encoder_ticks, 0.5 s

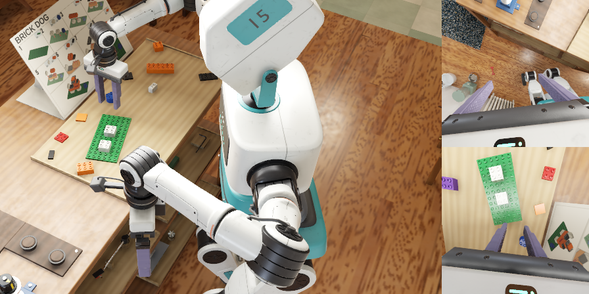R joints 107 65 -115 98 96 -79 -28, 459 -378 70, 1 0 -100, 85 -52 0, 46. L joints -14 127 36 119 -50 87 -136, 337 283 268, 0 0 -100, 0 -100 0, 128. Torso joints 321. Base. Camera 300 973 1338, -10 -67 -74, -99 8 7
3269,2785,734,3162,3141,1148,1732,46,1892,3489,2457,3407,1474,3037,506,128,321,0,0,2048

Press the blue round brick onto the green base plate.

3247,2834,743,3067,3137,1141,1851,46,1892,3490,2457,3406,1474,3036,506,128,321,0,0,2048
